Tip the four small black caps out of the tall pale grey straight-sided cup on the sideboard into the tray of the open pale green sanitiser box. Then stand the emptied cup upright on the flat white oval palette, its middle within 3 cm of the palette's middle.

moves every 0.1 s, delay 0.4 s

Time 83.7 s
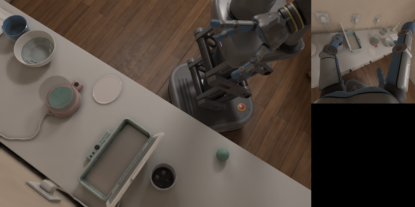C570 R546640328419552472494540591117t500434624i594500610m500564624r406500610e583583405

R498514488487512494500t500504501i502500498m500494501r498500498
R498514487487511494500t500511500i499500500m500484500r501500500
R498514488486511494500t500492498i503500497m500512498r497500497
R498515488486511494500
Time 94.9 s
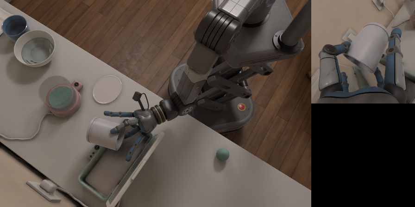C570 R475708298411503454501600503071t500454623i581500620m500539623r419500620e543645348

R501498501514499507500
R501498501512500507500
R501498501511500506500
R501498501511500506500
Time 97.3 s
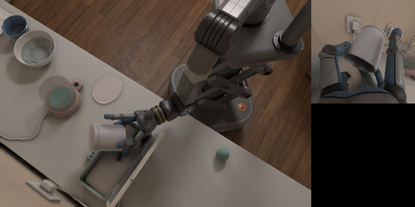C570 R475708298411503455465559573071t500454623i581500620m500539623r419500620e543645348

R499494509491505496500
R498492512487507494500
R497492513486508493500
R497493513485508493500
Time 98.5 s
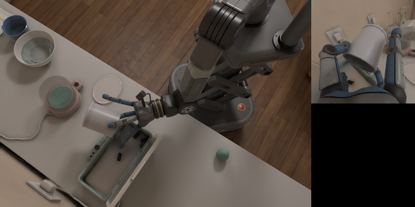C570 R472704310403508476497590543071t500454623i581500620m500539623r419500620e545638348

R497498514484509493500
R497499514484508493500
R497500514485508493500
R498500514485509493500
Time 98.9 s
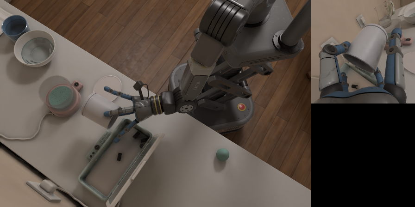C570 R471703315402514486511597521071t500454623i581500620m500539623r419500620e545635349

R498500514485509494500
R497500514485509494500
R497501514485509493500
R498501514484509493500
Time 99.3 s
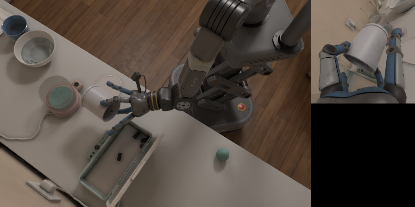C570 R469704322403523496524597492071t500454623i582500620m500539623r418500620e544631350

R498501513484509494500
R498501513485509494500
R498501514485509494500
R497501514485508494500
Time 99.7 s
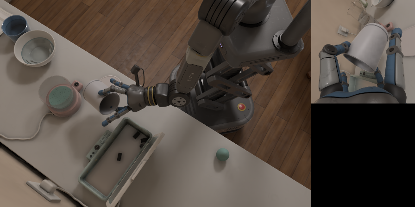C570 R468705327405532502530590469071t500454623i582500620m500539623r418500620e543628353

R497501514485509493500
R498501513485509493500
R498501513485509494500
R498501514485509494500
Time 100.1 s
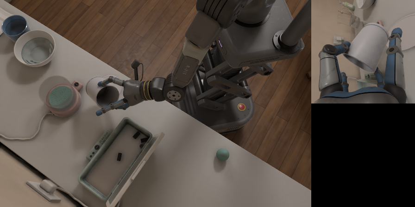C570 R467707333409541505532578446071t500454623i582500620m500539623r418500620e542625356

R498501514485509494500
R498501513485509493500
R497501513485510493500
R497502513485510494500
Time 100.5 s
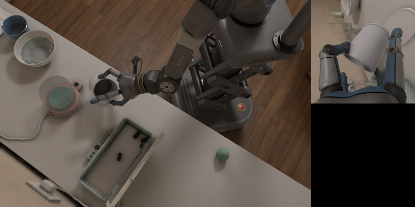C570 R466708338415552507530560425071t500454623i582500620m500539623r418500620e540621360

R498502513485509494500
R498502513485509493500
R498502512485510493500
R499503511486510494500
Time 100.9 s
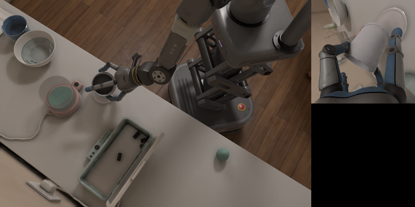C570 R464710343421561506523538410071t500454623i582500619m500539623r418500619e538618364

R499503509487509494500
R500503506488507495500
R500502504490506496500
R501504502494504497500
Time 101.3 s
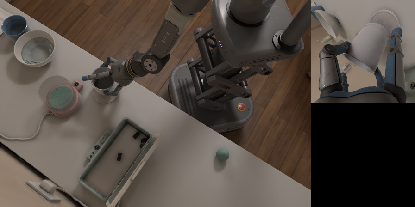C570 R464712348428570502511515402071t500454623i582500619m500539623r418500619e536616369

R501506501
R501506501499500500500
R501505501
R501504501
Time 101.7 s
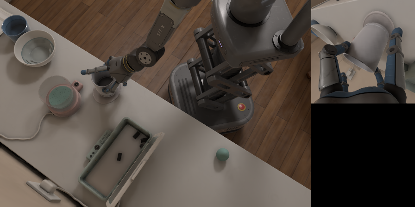C570 R463714349433574498503500400071t500454623i582500619m500539623r418500619e534616371

R501502501
R501501501
hold
hold
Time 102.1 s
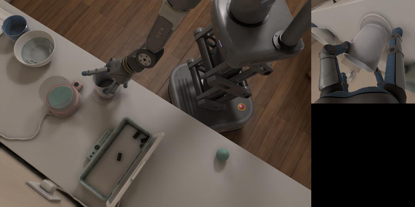C570 R463717349433574498503500400071t500454623i582500619m500539623r418500619e533618371

R501499501
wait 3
R501498501
hold
hold
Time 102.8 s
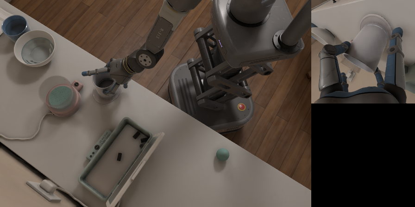C570 R463717349433574498503500400071t500454623i583500619m500539623r417500619e533618371

hold
Rt500514498i501500499m500480495r499500499
Rt500504500m500494499
Rt500499500i501500500m500501500r499500500
Rt500497500m500503500
Rt500495500i503500498m500506500r497500498
Rt500491500i508500495m500513500r492500495
Rt500494500i508500494m500511500r492500494
Rt500499500i508500494m500507500r492500494
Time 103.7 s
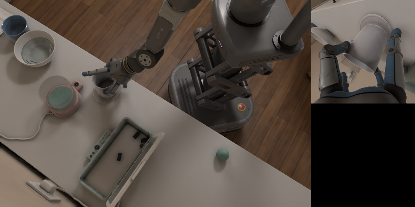C570 R463717349433574498503500400075t500453623i581500620m500541623r419500620e533618371

Ri508500494r492500494
Ri507500494r493500494
R502498501t500494500m500507500
R507494502t500491500i502500498m500510500r498500498
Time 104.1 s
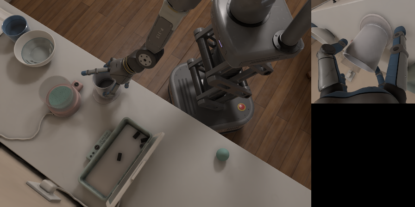C570 R463717349433574498503500400093t500445623i588500615m500551623r412500615e533618371

R512487502i503500497r497500497
R518479502i503500497r497500497
R522472502t500496500m500504499
R525465501t500489500i503500497m500511499r497500497
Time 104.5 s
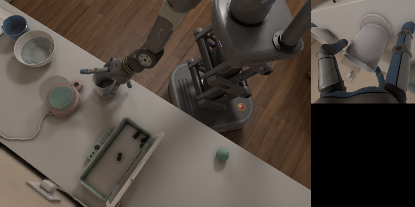C570 R464716349433574498503500400097t500444623i593500611m500555624r407500611e534617371

R526462501m500511500
R524462502
R520465502
R516471501t500499500
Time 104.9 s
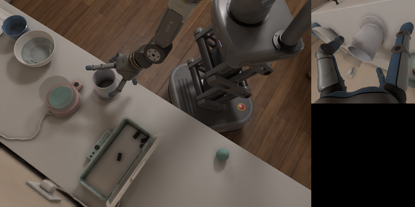C570 R472707349433574498503500400112t500437623i593500612m500563623r407500612e542606373

R511479501
R506488501
hold
hold
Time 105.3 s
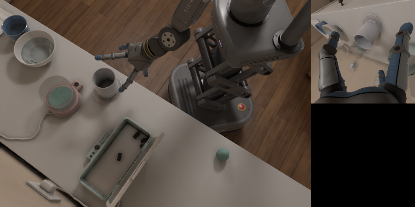C570 R481691349433574498503500400126t500428623i593500612m500573623r407500612e554595378

hold
hold
hold
hold
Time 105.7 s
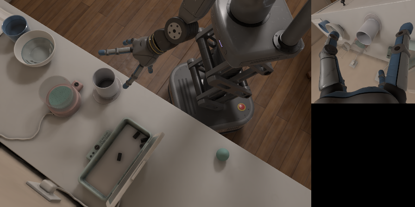C570 R484688349433574498503500400126t500427623i593500612m500573623r407500612e556594379

hold
hold
hold
hold
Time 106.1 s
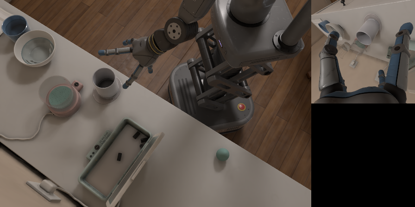C570 R483688349433574498503500400126t500427623i593500612m500573623r407500612e556594379

hold
hold
hold
hold
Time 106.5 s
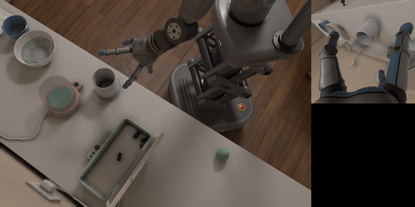C570 R483688349433574498503500400126t500427623i593500612m500573623r407500612e556594379

done
